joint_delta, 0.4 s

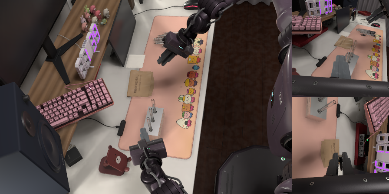R joints 111 77 -105 127 -50 -11 31, 528 -214 954, 64 30 -71, 70 15 70, 9. L joints 97 68 -115 114 -5 17 -102, 536 92 935, 41 -85 -34, -90 -43 0, 0. Torso joints 620. Base. Camera 309 517 1837, 23 -52 -82, -97 -22 -13

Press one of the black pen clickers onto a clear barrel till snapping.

R398394481568751250826491 B500500500
